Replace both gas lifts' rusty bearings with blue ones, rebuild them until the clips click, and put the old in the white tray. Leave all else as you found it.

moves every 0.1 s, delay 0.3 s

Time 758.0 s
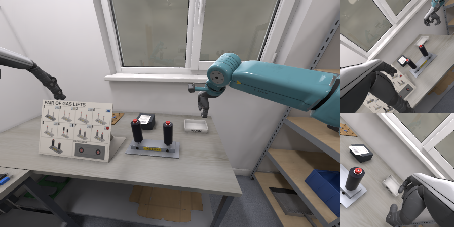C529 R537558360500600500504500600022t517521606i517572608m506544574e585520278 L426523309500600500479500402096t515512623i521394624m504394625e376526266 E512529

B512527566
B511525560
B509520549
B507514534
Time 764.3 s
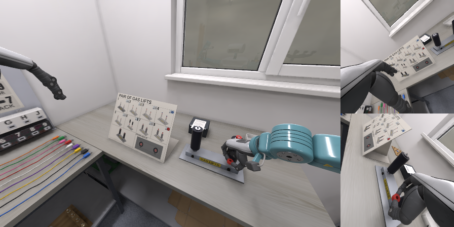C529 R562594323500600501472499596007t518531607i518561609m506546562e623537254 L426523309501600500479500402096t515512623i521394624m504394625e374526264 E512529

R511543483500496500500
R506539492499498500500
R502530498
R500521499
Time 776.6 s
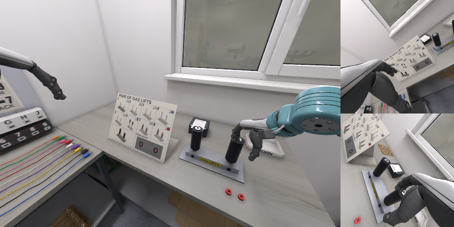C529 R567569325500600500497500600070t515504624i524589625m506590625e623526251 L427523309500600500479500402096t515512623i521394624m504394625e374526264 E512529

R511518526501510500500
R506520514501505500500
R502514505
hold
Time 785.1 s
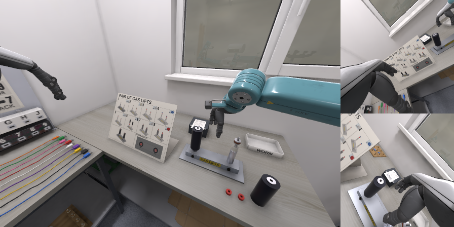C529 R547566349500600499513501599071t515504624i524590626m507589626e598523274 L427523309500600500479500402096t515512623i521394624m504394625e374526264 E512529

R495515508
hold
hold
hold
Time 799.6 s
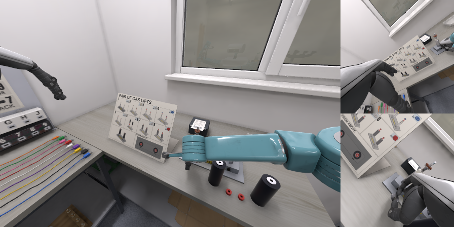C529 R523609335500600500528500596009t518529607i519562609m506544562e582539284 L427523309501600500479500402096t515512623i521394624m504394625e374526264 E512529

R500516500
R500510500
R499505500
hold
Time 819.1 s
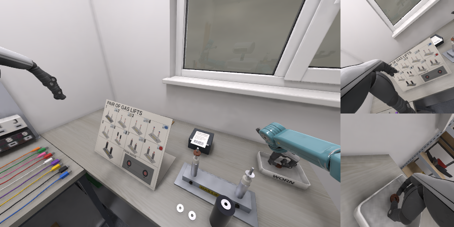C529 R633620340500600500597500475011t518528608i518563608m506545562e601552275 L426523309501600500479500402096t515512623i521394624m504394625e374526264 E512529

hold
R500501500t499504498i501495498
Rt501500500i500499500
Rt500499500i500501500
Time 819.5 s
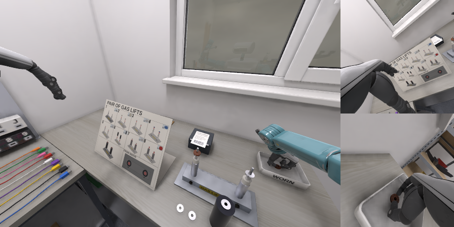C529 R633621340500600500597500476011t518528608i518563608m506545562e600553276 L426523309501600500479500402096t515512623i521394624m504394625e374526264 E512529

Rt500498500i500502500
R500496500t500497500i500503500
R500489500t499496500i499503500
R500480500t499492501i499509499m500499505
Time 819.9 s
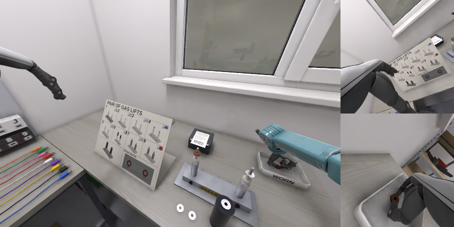C529 R633621340500600500597500476011t518528607i518563609m506545562e600553276 L426523309501600500479500402096t515512623i521394624m504394625e374526264 E512529

R499474500500499500500t499493499i499509499m500499506
R492471499500496500500t499496499m500500506
R481471498500491500500m500500506
R470475496500486500500m500499505
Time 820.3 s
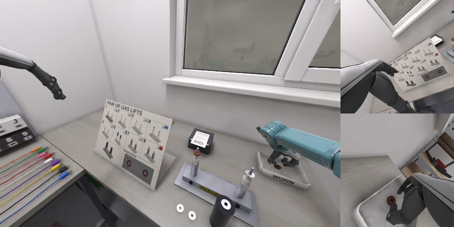C529 R633616340500600500597500476021t517521608i517570608m506545565e602550275 L426523309501600500479500402096t515512623i521394624m504394625e374526264 E512529

R463480495500482500500m500499504
R459484495500480501500m500499503
R458485495499480501500
R458485495499480501500m500500501
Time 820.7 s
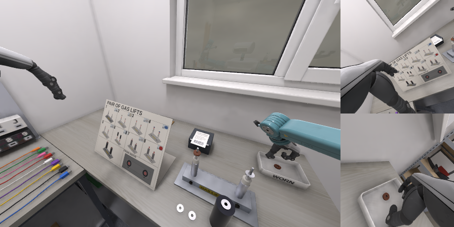C529 R624604339501600500600499491025t516519607i516574608m506544572e608542271 L426523309501600500479500402096t515512623i521394624m504394625e374526264 E512529

R458486495500480500500
R458486495500480500500
R458486494500480500500
R458485495499480501500
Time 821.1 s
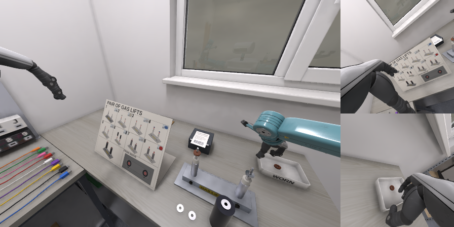C529 R606598337500600500598500520025t516519607i516574608m506543574e612536267 L426523309501600500479500402096t515512623i521394624m504394625e374526264 E512529

R459485495499480501500
R459485495500480501500
R458486495500480500500
R458485495500481500500e491488505
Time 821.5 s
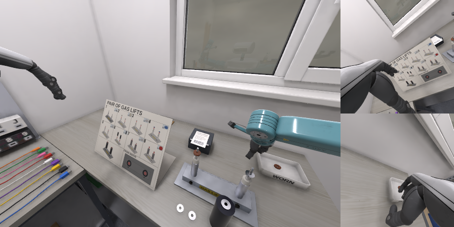C529 R589592334500600500588500547025t516519607i516574608m506543574e612532266 L426523309501600500479500402096t515512623i521394624m504394625e374526264 E512529

R458485495500481500500e490486505
R459486495499480501500e490488505
R459486495499480501500e490493506
R459485495500480500500e488493507
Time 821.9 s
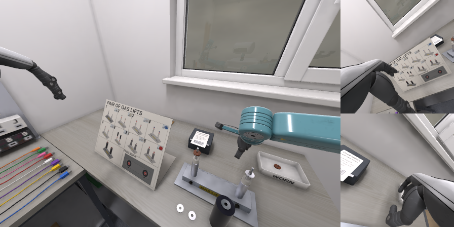C529 R572586332500600501571499570025t516519607i516574608m506543574e610528267 L427523309500600500479500402096t515512623i521394624m504394625e374526264 E512529

R458485495500480500500
R458485495500480501500
R459486495500480501500
R459486495500480500500
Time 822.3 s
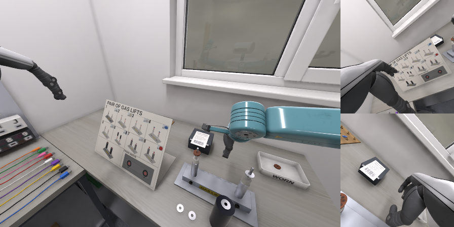C529 R554580330501600500548500588025t516519607i516574608m506543574e605524270 L427523309500600500479500402096t515512623i521394624m504394625e374526264 E512529

R460489495500481500500
R467496496500484501500
R477505497500489501500
R488513499500494500500
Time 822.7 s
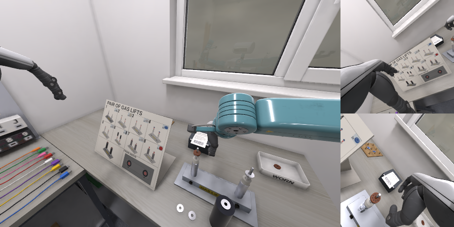C529 R537574328500600500521500598025t516519607i516574608m506543574e600521273 L427523309500600500479500402096t515512623i521394624m504394625e374526264 E512529

R496518500
R499517500
R500514499
R500510499
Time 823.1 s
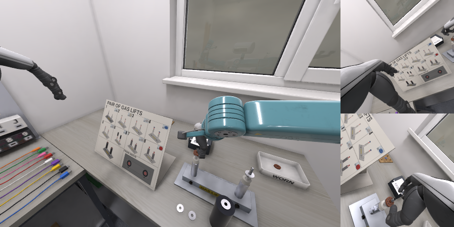C529 R529577327500600500507500600025t516519607i516574608m506543574e596522276 L427523309501600500479500402096t515512623i521394624m504394625e374526264 E512529

R501506500
hold
R500501501
hold
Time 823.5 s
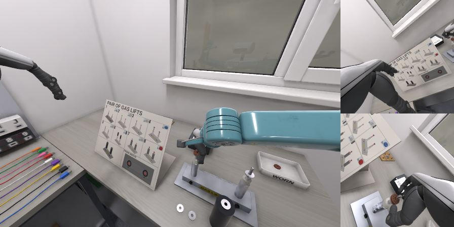C529 R528582327500600500507500600025t516519607i516574608m506543574e595525277 L427523309501600500479500402096t515512623i521394624m504394625e374526264 E512529

R500500500
hold
Rt501504500i501495500
hold
Ri500495500
Rt500502500i500495500
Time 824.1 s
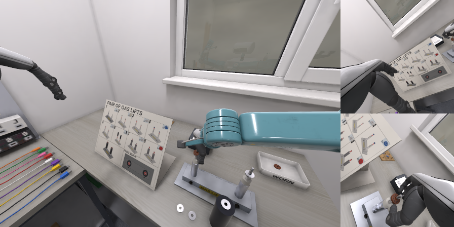C529 R529582327500600500507500600025t516519607i516574608m506543574e596526277 L427523309501600500479500402096t515512623i521394624m504394625e374526264 E512529

Rt500502500i501495500
Rt500503500i501495500
Rt500503500i500495500
Rt500504500i500495500
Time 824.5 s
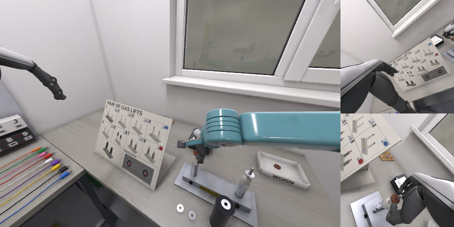C529 R529582327500600500507500600018t517523607i517568608m506543574e596526277 L427523309501600500479500402096t515512623i521394624m504394625e374526264 E512529

Rt500504500i500495500
Rt500502500i500500499
R500501500t501502498i501497498m500500499
Rt501503498i501496498m500500497
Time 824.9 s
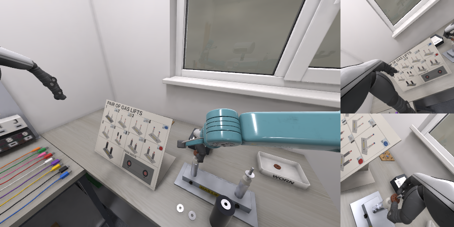C529 R529582327500600500508500600011t517527607i518563608m506543574e596526277 L427523309501600500479500402096t515512623i521394624m504394625e374526264 E512529

R500499500i501495498
R500495500t500503498i501494498m500500497
R500488500t500504498i501493498m500500497
R499479500i501492497m500500497
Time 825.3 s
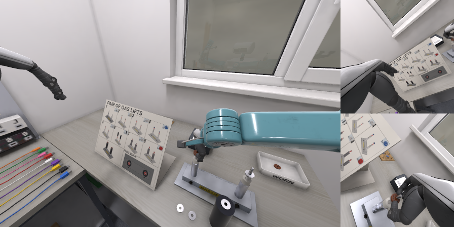C529 R529582327500600500508500600010t518528607i518563608m506543573e596526277 L427523309501600500479500402096t515512623i521394624m504394625e374526264 E512529

R499474500
R499472500t499506497i501492496m500500497
R504476500500502500500
R512485501500506500500t500507496i502491495m500500497e504490494
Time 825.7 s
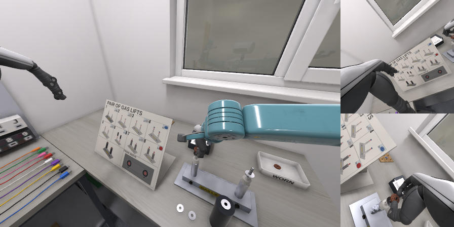C529 R529576327500600500508500600010t518528607i518563609m506543569e596523276 L427523309501600500479500402096t515512623i521394624m504394625e374526264 E512529

R522495501500510500500e510494492
R531505502500515500500t500508496i502490495m500501498e512498492
R537512502500518500500e515504492
R539515502500519500500
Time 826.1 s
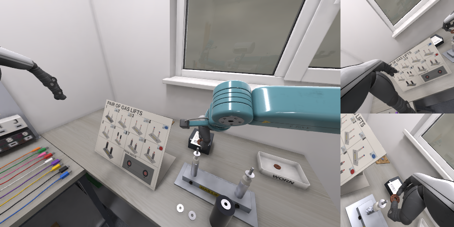C529 R532568327500600500513500599010t518528607i518563609m506543566e596518274 L427523309501600500479500402096t515512623i521394624m504394625e374526264 E512529

R539515501500519500500m500501498
R539516501500519500500
R539516502500519499500
R538516502500519499500
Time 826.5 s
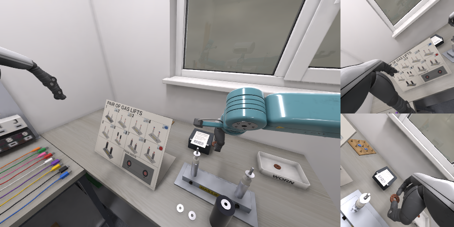C529 R547573328500600500537500593010t518528608i518563608m506544564e602519271 L427523309501600500479500402096t515512623i521394624m504394625e374526264 E512529

R538515502500519500500
R539515502500519500500
R539516502500519500500
R539516502500519499500
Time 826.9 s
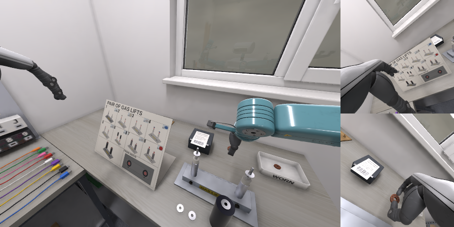C529 R563579329500600500561500579011t518528608i518562608m506545563e608523268 L427523309501600500479500402096t515512623i521394624m504394625e374526264 E512529

R538515502500518499500
R539516501500519500500
R539515502500519500500
R538515502500519500500
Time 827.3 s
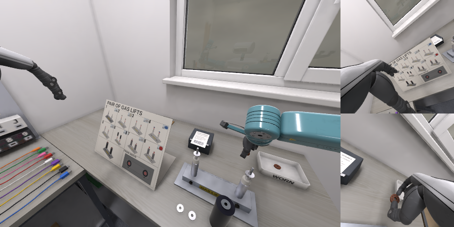C529 R579586329500600500580500560011t518528608i518562608m506545563e612527265 L427523309501600500479500402096t515512623i521394624m504394625e374526264 E512529

R538515502500519500500
R539516501500519500500e503505498
R539516501500518499500e502506499
R538515502500518499500
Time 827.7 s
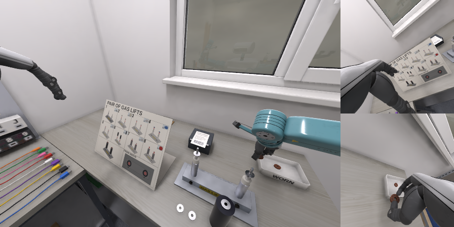C529 R595592330500600500594500535011t518528608i518562608m506545563e615531263 L427523309501600500479500402096t515512623i521394624m504394625e374526264 E512529

R538515502500519500500
R539516502500519500500
R538517502500518499500
R536519502500518499500
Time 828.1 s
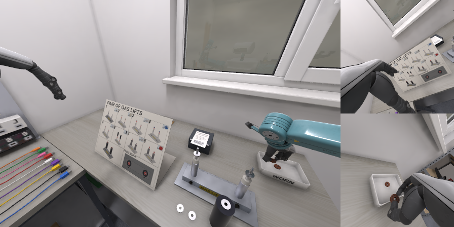C529 R611599331500600500600500509011t518528608i518562608m506545563e616535263 L427523309501600500479500402096t515512623i521394624m504394625e374526264 E512529

R530520502501515500500
R521521501501510500500
R511516500500505499500
R504508500500502499500
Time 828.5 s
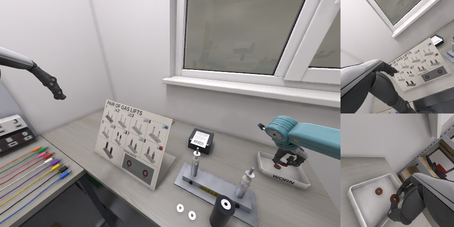C529 R627606331500600500598500483011t518528608i518562608m506545563e614540265 L427523309501600500479500402096t515512623i521394624m504394625e374526264 E512529

hold
hold
R500507500
R500514500
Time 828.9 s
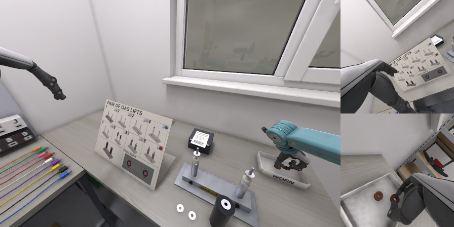C529 R631611332500600500597500476011t518528608i518562608m506545563e612544267 L426523309501600500479500402096t515512623i521394624m504394625e374526264 E512529

R499519500
R499519501
R500515500
R500510500
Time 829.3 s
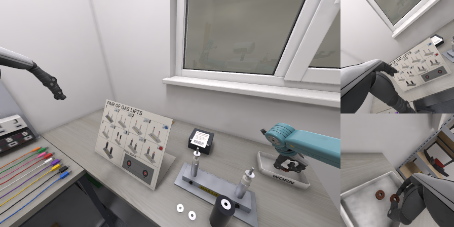C529 R631615331500600500597500476011t518528608i518562608m506545563e612546267 L427523309501600500479500402096t515512623i521394624m504394625e374526264 E512529

hold
Rt499508495
hold
hold
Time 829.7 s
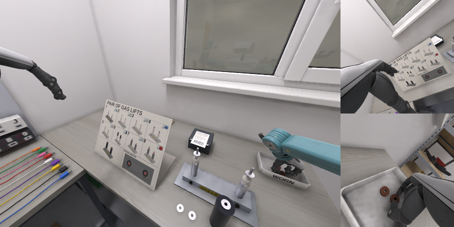C529 R631621332500600500597500476011t518528608i518563608m506545563e611549268 L426523309501600500479500402096t515512623i521394624m504394625e374526264 E512529

Lm500501500
Li498500500m500515500
Li496500500m500547485
Li495500500m501555465
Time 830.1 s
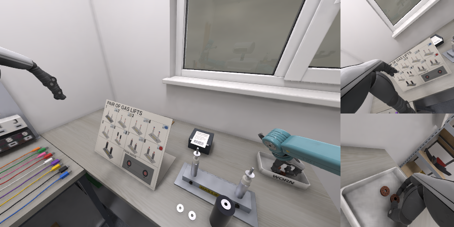C529 R631621332500600500597500476011t518528607i518563609m506545563e611549268 L427523309501600500479500402096t515512623i521394624m504394625e374526264 E512529

Lm502542453
Li498500500m502518464
hold
hold
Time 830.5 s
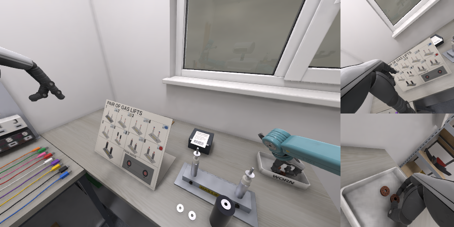C529 R631621332500600500597500476011t518528607i518563609m506545563e611549268 L427523309501600500479500402076t515512623i517395624m505447601e374526264 E512529

hold
R500501500t500504498i501495498 L501503502500499500500t500495501i500505501
R500502500t501500500i500499500 L502506505500498500500t500489501i500511501
Rt500499500i500501500 L504511510500496500500t500487501i500511501
